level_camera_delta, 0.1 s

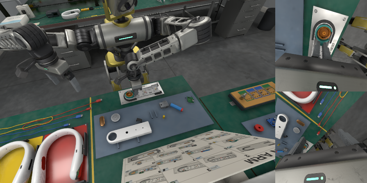R -321 373 358, 0 100 0, -92 0 39, 110. L -45 541 443, -1 100 3, -26 -3 97, 9. Base. Camera 1325, -5 77 63, 100 6 0

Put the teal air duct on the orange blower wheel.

R500500500 L499504502496500500497 B500500500
